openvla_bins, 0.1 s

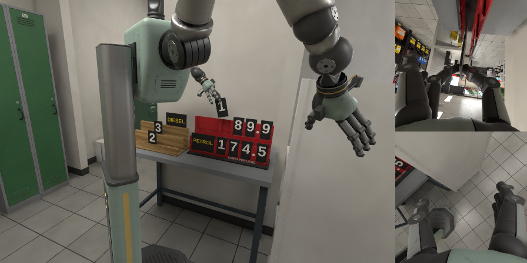R 371 8 555, 43 70 58, 49 35 -79, 126, tips 0 -75 145, 23 74 147, 0 74 147, -23 74 147. L 138 -202 1293, 61 77 -18, 46 -16 87, 0, tips 0 9 144, 23 -86 142, 0 -6 146, -23 -78 146. Base. Camera 529, 4 -96 -28

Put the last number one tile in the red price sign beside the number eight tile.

128 128 128 128 128 128 255 128 128 128 128 128 128 128 128 128 128 128 128 134 128 130 128 128 128 0 128 128 128 128 128 128 128 128 128 128 128 128 128 128 128
